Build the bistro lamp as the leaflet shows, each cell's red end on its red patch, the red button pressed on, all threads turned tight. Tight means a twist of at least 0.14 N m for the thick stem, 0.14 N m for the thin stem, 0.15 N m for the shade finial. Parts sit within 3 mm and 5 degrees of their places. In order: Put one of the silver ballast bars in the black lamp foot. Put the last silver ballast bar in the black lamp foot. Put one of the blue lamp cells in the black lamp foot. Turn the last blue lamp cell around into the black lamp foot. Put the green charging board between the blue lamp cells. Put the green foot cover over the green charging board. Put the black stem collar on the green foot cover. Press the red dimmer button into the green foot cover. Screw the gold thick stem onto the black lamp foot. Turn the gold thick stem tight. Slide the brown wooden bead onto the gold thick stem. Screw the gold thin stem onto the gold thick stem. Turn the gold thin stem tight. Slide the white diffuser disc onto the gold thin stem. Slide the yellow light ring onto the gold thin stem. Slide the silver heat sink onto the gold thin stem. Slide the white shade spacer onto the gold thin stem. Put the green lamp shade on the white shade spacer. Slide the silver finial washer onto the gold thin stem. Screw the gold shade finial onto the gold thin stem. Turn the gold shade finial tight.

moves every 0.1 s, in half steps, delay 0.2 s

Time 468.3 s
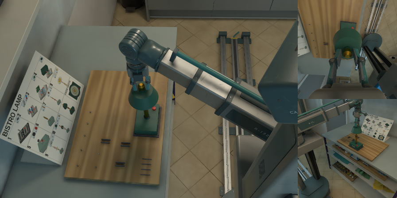C558 R475724403500600500600500502034e496673391

hold
hold
hold
R500500500500456500500
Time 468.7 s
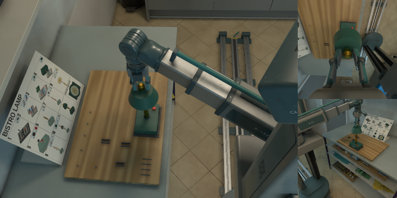C558 R475724403500600500600500500034e496673391

R500500500500412500500
R500500500500376500500
R500500500500362500500
R500500500500358500500
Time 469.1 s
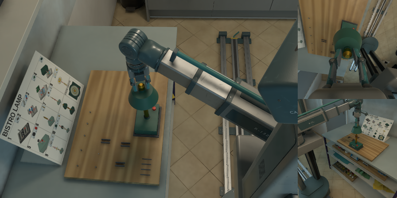C558 R475724403500600500597500526034e496673391

R500500500500356500500
R500500500500356500500
R500500500500356500500
R500500500500356500500
